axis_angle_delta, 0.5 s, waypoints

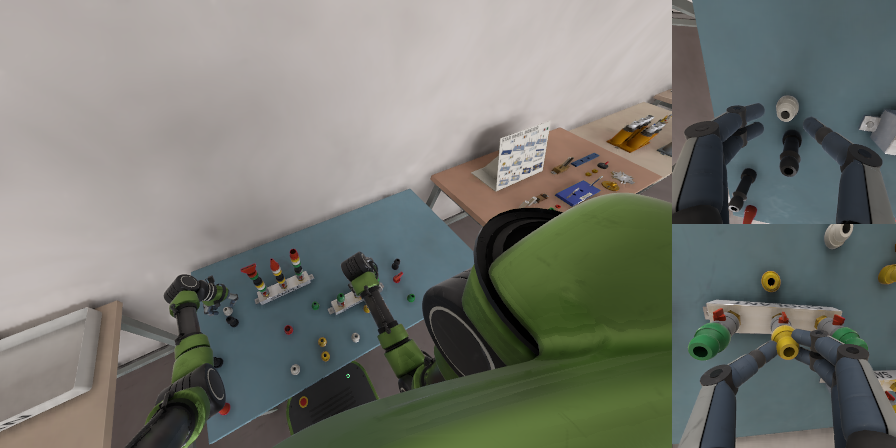R 372 -268 926, 0 13 -99, -19 97 12, 13, tips 0 -14 143, 12 16 145, -12 17 146. L 556 254 862, 0 14 -99, 1 -99 -14, 43, tips 0 30 145, 12 -29 146, -12 -30 146. Base. Camera 101 -32 1788, 55 -26 -79, -43 -90 0

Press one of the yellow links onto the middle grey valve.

right position: -0.1 -2.8 4.4; rotation: -0.04 0.12 -0.99 3.8; gripper: 2.9; thumb: 0.0 -1.0 0.1; index: 0.0 1.0 0.1; middle: 0.0 1.1 0.0
left position: 0.0 -0.2 -3.3; gripper: 1.5; thumb: 0.0 -1.1 0.0; index: 0.0 1.3 0.0; middle: 0.0 1.3 0.0
base: 0.0 0.0 0.0
